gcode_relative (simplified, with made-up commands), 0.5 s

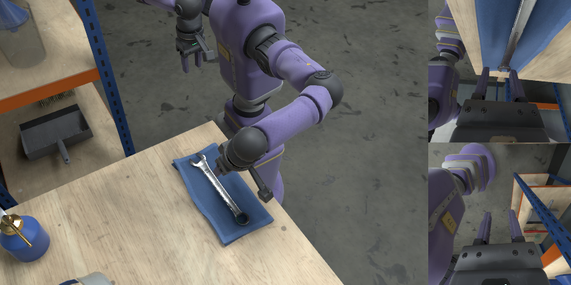R 251 48 1027, 0 0 -100, 99 11 0, 30. L 332 358 979, 1 -41 -91, 100 2 0, 36. Camera 597 753 1661, -32 -54 -78, -86 51 0

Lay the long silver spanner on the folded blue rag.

T1 G91 G1 X-0.5 Y0.0 Z0.2
T2 G91 G1 X-62.8 Y-28.8 Z48.9
